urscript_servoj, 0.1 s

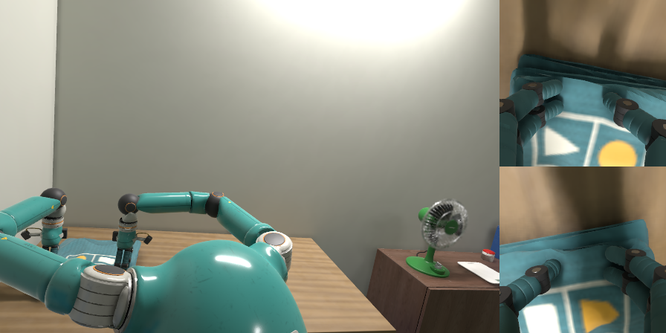R joints 125 31 -79 84 98 -88 -69, 497 62 65, 0 0 -100, -86 52 0, 43, tips 0 -31 145, 12 30 147, -12 29 147. L joints 108 68 -68 82 -86 94 23, 595 268 65, 0 0 -100, 96 -28 0, 40, tips 0 29 146, 12 -28 147, -12 -27 147. Torso joints 356. Base. Camera -525 395 669, 77 -61 -18, -60 -79 14
servoj([2.1752, 0.5416, -1.3758, 1.4582, 1.7133, -1.5446, -1.2098]) # right
rq_move(168) # right
set_thumb([0.000, -0.031, 0.145]) # right
set_index([0.012, 0.030, 0.147]) # right
set_middle([-0.012, 0.029, 0.147]) # right
servoj([1.8852, 1.1875, -1.1931, 1.4376, -1.5030, 1.6335, 0.4027]) # left
rq_move(174) # left
set_thumb([0.000, 0.029, 0.146]) # left
set_index([0.012, -0.028, 0.147]) # left
set_middle([-0.012, -0.027, 0.147]) # left
set_torso([0.356])
set_base([0.000, 0.000, 0.0000])

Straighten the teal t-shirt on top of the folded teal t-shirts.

servoj([2.1972, 0.5454, -1.3671, 1.4635, 1.7145, -1.5662, -1.2117]) # right
rq_move(32) # right
set_thumb([0.000, -0.067, 0.142]) # right
set_index([0.012, 0.067, 0.143]) # right
set_middle([-0.012, 0.069, 0.143]) # right
servoj([1.8989, 1.2017, -1.1791, 1.4490, -1.4960, 1.6394, 0.3938]) # left
rq_move(38) # left
set_thumb([0.000, 0.065, 0.142]) # left
set_index([0.012, -0.067, 0.143]) # left
set_middle([-0.012, -0.067, 0.143]) # left
set_base([0.000, 0.000, 0.0001])
